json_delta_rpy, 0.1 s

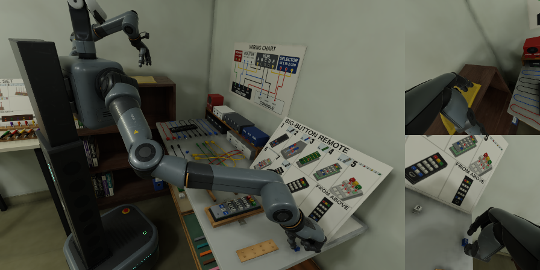R 254 -856 33, 7 -4 -100, 71 -70 7, 9, tips 16 29 124, 25 64 125, 6 44 75, -13 40 66. L 428 216 411, 0 0 -100, -82 -57 0, 96, tips 17 13 122, 29 -106 123, 6 -107 125, -18 -107 121. Camera -232 -870 555, 67 59 -44, 68 -73 6

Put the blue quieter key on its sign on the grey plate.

{"right": {"position": {"x": -0.1, "y": -0.1, "z": -3.9}, "index": {"index_x": 0.1, "index_y": -1.0, "index_z": 0.0}}}
